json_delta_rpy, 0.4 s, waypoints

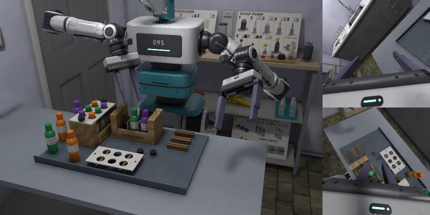R 430 -10 1041, 35 39 -85, 74 -68 -1, 42. L 526 374 1054, 82 0 -57, -37 -76 -53, 128. Base. Camera 1412 439 1541, -85 -29 -45, -31 95 -2

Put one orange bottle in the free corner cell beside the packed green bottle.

{"right": {"position": {"x": 105.9, "y": -102.5, "z": -9.6}, "rotation": {"roll": -1.0, "pitch": 0.4, "yaw": -24.5}}, "left": {"position": {"x": 0.1, "y": -0.1, "z": 0.0}}, "base": {"forward": -0.1, "left": 0.0, "turn_left": 0.0}}
